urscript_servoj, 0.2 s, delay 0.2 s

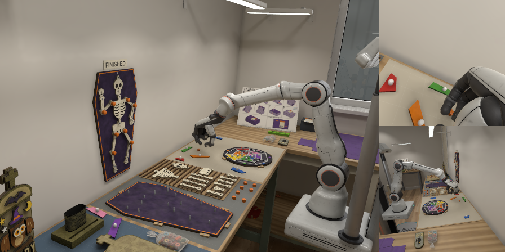R joints 0 14 97 -22 39 7, 712 -5 60, -1 -1 -100, 98 -17 -1, 8, tips 24 46 154, 25 88 157, 9 61 105, -14 57 93, -30 56 84. Torso joints 306. Base. Camera -105 1407 641, 52 -81 -28, -83 -56 5
servoj([0.0004, 0.2364, 1.6949, -0.3785, 0.6839, 0.1271])
rq_move(240)
set_thumb([0.024, 0.046, 0.154])
set_index([0.025, 0.088, 0.157])
set_middle([0.009, 0.061, 0.105])
set_ring([-0.014, 0.057, 0.093])
set_little([-0.030, 0.056, 0.084])
set_torso([0.306])
set_base([0.000, 0.000, 0.0000])

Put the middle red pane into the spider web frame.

servoj([-0.1076, 0.4154, 1.5075, -0.2878, 0.6695, 0.0221])
set_middle([0.009, 0.062, 0.105])
set_ring([-0.014, 0.057, 0.094])
set_base([0.000, 0.000, 0.0001])
